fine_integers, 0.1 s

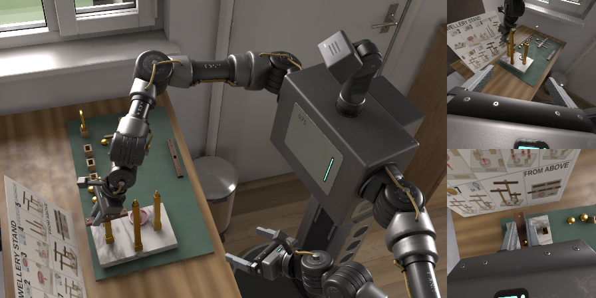R 685 -205 180, 42 -7 -90, -14 -99 1, 19. L 415 140 357, 33 -83 -46, -94 -30 -13, 110. Base. Camera 886 645 1503, -38 -53 -76, -87 49 9
68535,-20521,17983,30209,-2099,6795,1873,41541,14006,35705,18139,-14356,12183,11000,0,0,0

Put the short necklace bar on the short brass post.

68540,-20437,17772,30205,-2103,6793,10,41561,14061,35684,18137,-14351,12184,11000,0,-3,2
